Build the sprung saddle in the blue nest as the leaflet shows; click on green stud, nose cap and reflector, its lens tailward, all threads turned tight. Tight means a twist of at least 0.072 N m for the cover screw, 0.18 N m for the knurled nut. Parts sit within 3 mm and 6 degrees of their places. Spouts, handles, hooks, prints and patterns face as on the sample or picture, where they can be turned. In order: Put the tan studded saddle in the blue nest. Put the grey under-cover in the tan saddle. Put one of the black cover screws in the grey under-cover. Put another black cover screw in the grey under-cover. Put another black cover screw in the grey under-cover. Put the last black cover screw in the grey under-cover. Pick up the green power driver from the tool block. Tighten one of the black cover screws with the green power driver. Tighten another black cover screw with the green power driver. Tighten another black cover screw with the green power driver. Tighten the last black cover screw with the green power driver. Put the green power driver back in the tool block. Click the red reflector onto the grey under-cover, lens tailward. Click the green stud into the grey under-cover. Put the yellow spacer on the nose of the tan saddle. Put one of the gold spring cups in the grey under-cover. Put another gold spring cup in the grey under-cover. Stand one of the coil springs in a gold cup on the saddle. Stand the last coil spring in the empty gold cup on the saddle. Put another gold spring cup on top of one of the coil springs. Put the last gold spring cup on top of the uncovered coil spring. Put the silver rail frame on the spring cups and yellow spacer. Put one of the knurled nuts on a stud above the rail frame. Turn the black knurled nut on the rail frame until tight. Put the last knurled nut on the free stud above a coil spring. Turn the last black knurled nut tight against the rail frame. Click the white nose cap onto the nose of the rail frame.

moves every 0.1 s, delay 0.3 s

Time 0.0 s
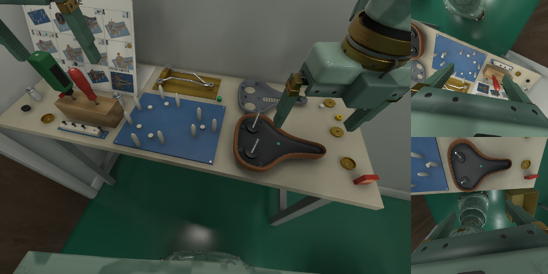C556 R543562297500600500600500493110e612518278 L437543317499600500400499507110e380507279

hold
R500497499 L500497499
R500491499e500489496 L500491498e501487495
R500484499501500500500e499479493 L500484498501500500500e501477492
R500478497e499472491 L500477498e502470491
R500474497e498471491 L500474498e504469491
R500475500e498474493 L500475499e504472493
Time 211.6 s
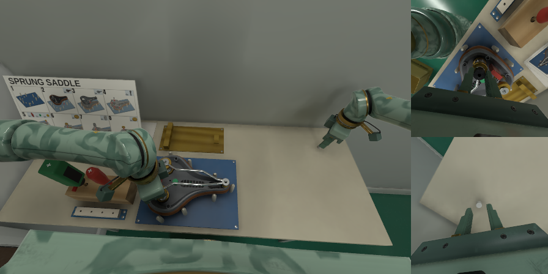C556 R612648341500600500438500422032e615557278 L463626289499600500468499595025e392566292

L501500498499556500500
L501500497500556499500
L501500498500556499500
L501500498500556499500
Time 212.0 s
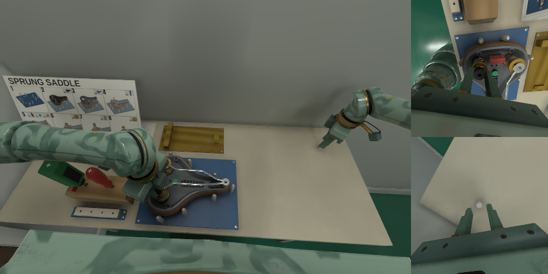C556 R612648341500600500438500422032e615557277 L463626289499600500548501588025e392567291

L500500498500555499500
L500500498500556500500e500505497
L500500498500555500500
L500500498500555499500
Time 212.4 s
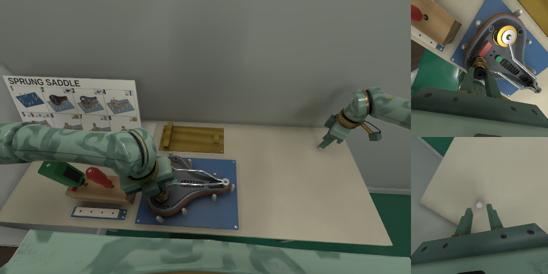C556 R612648341500600500438500422032e615557277 L463626289499600500597501524025e392568291

L500500498500556499500
L499500498500556499500
L499500498500556499500
L499500498500556500500
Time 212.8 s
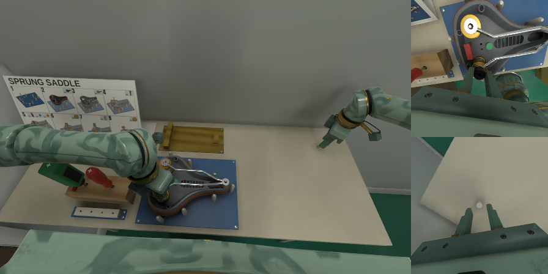C556 R612648341500600500438500422032e615557278 L463626289499600500584501445025e392569290

L499500498500555500500e500505497
L499500498499553500500
L499500498500540500500
L499500498500525500500
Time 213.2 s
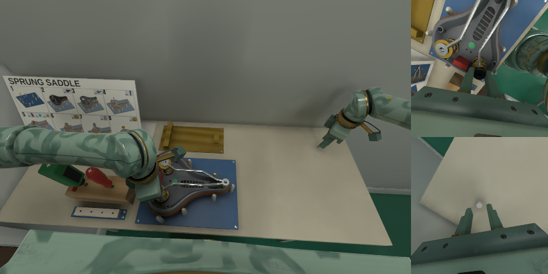C556 R612648341500600500438500422032e614557277 L463626289499600500517501401025e391570290

L499500499499518500500
L499500499500517500500
L499500499500516500500
L500500498500516500500e501511493
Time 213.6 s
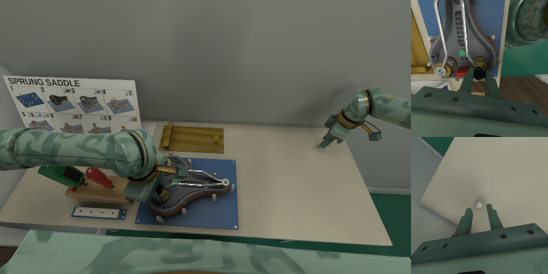C556 R612648341500600500438500422032e615557277 L463626289499600500466500406025e391571289

L500500499500515500510e504533477
L499500499500509500509e504532477
hold
hold
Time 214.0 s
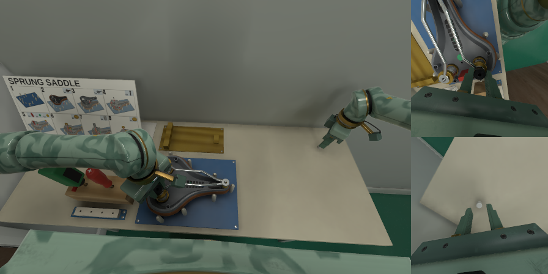C556 R612648341500600500438500422032e615557277 L463626289499600500444499417025e392573288

L500500500500496500500
L500500500500477500500
L500499500500456500500
L500499499499446500500e500497502
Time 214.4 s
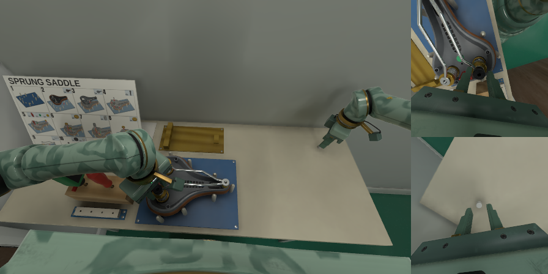C556 R612648341500600500438500422032e615557277 L463626289499600500440499420034e392581282

L500500500499444500500
L500500500500444501500
L500499500500445501500
L500499499500444500500e500497501
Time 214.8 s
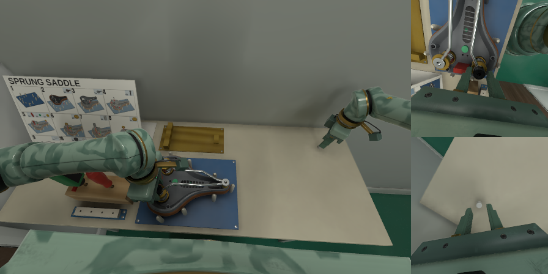C556 R612648341500600500438500422032e615557277 L463626289499600499501499400034e392579283

L500500499500443500500
L500500499500444500500
L500500500499444501500
L500499500499445501500e501498502
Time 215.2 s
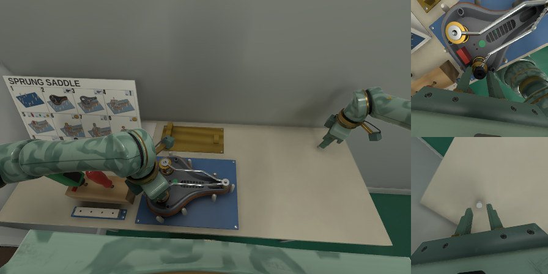C556 R612648341500600500438500422032e615557277 L463626289499600500575501433034e392578284

L500500499500444500500
L500500499500444500500
L500500500500444501500
L500499500500444501500
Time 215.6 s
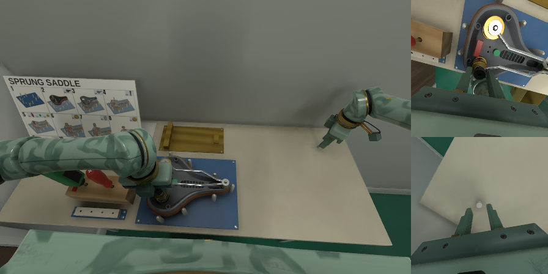C556 R612648341500600500438500422032e614557278 L463626289499600499599501511034e392576285

L500499500500444500500e500498502
L500500499499445500500
L500500499499445500500
L500499500500444501500
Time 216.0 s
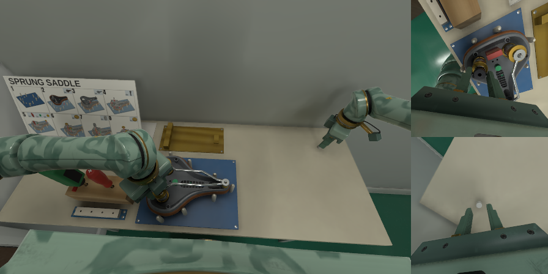C556 R612648341500600500438500422032e614557278 L463626289499600500558500581034e392574287

L500499500500444501500e500499501
L500500499499444500500
L500500499499444500500
L500500500500444501500
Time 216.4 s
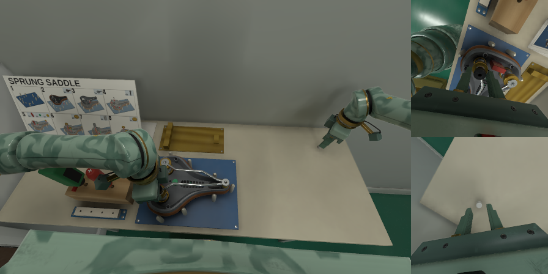C556 R612648341500600500438500422032e615557277 L463626289499600500479500598034e392573288

L500499500500445501500
L500499499500445500500e499499500
L500499499500444500500
L499500500500444500500
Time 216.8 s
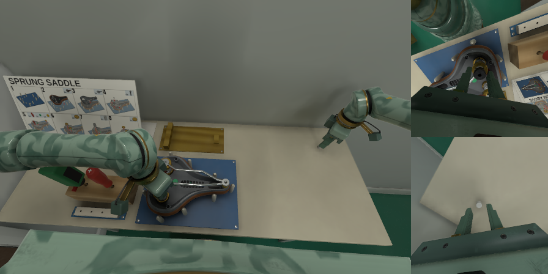C556 R612648341500600500438500422032e615557278 L463626289499600500413499550034e392572288

L500500500500449500500
L500500499500467500500
hold
hold
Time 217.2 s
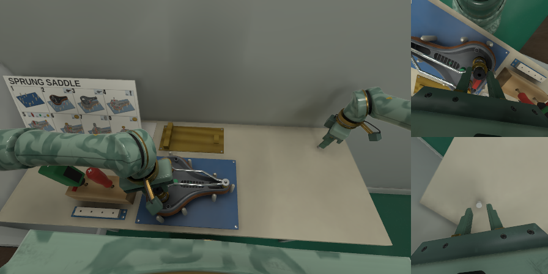C556 R612648341500600500438500422032e615557278 L463626289499600500405499470034e392571289

L500500500500500500484
hold
hold
hold
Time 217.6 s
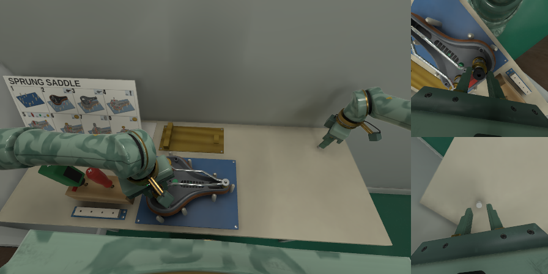C556 R612648341500600500438500422032e615557278 L463626289499600500412499452034e391570289

hold
L499499500500500500490
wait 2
L500499499500524500500e500504498
L500499499500547500500
L500499500500555500500
L500499500500555500500
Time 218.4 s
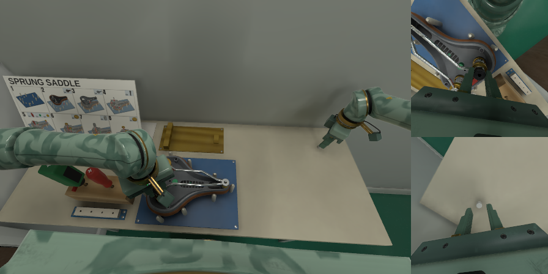C556 R612648341500600500438500422032e614557278 L463626289499600500411499455025e391570289

L500499500500556499500
L500499500500556499500e499504496
L500499500501556499500
L500499499501556499500
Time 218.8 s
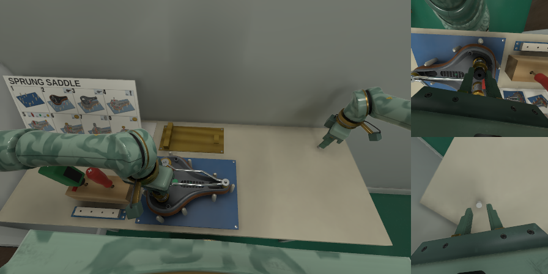C556 R612648341500600500438500422032e615557278 L463626289499600500406499535025e392572289

L500499499500556499500
L500499499500556500500e501504498
L500499499500556500500
L500499499500556500500
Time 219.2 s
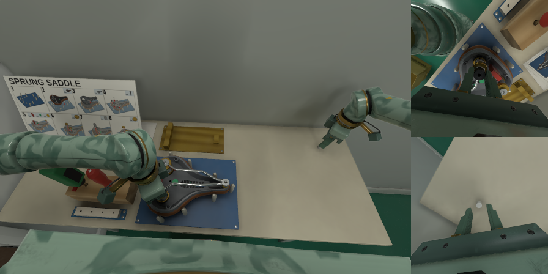C556 R612648341500600500438500422032e615557278 L463626289499600500463500593025e391573287

L500499499500556499500
L500499499500556499500
L500499499501556499500e501505497
L500499499501556500500
